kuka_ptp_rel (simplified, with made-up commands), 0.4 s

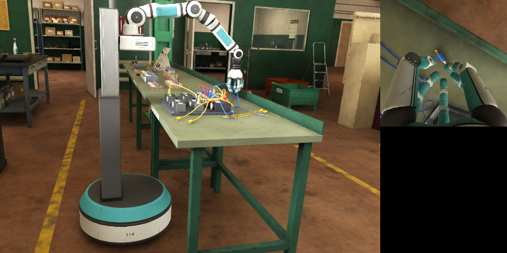R joints -1 73 61 6 44 115, 737 34 923, 3 7 -100, -46 -88 -8, 40, tips 0 -37 147, 15 -5 146, 14 20 147, -14 19 147, -16 -5 146. Torso joints 893. Base. Camera -137 -2013 1259, 26 93 -26, 97 -26 4

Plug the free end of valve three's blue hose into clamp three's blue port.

PTP_REL {A1 -0.38, A2 5.94, A3 -6.00, A4 -0.08, A5 0.12, A6 0.76}
GRIP(40.6)
